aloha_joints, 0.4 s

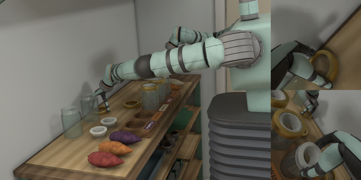R joints 44 65 -30 132 85 -95 75, 437 -193 141, -1 3 -100, 94 34 0, 64, tips 13 2 105, 17 79 105, 4 78 105. L joints 86 16 -82 43 73 -60 75, 678 21 27, 0 0 -100, -100 1 0, 72, tips 12 2 106, 18 -83 106, 3 -82 106. Torso joints 258. Base. Camera -17 1247 539, 37 -88 -30, -93 -36 -9
[1.492, 0.276, -1.438, 0.750, 1.278, -1.050, 1.304, 0.89, 0.012, 0.002, 0.106, 0.018, -0.083, 0.106, 0.003, -0.082, 0.106, 0.762, 1.134, -0.524, 2.304, 1.478, -1.663, 1.308, 0.79, 0.013, 0.002, 0.105, 0.017, 0.079, 0.105, 0.004, 0.078, 0.105, 0.258, 0.000, 0.000, 0.000]

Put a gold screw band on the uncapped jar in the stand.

[1.509, 0.297, -1.427, 0.789, 1.291, -1.086, 1.321, 0.70, 0.013, -0.014, 0.107, 0.018, -0.069, 0.108, 0.003, -0.077, 0.106, 0.751, 1.172, -0.461, 2.279, 1.561, -1.606, 1.261, 1.00, 0.013, -0.009, 0.104, 0.017, 0.088, 0.105, 0.004, 0.088, 0.105, 0.258, 0.000, 0.000, 0.000]
